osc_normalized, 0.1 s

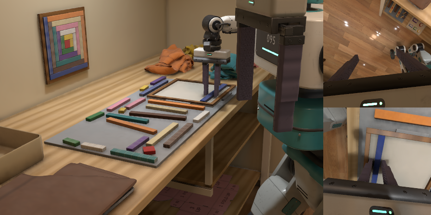R 162 -459 33, 0 0 -100, 79 -62 0, 30. L 369 450 301, 0 0 -100, 0 -100 0, 128. Base. Camera 620 998 507, -17 -93 -33, -98 19 -2

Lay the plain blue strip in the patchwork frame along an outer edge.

[-0.006, -0.012, 0.003, 0.015, 0.025, 0.000, 0.53, 0.000, 0.000, 0.000, 0.000, 0.000, 0.000, -1.00, 0.000, 0.000, 0.000]
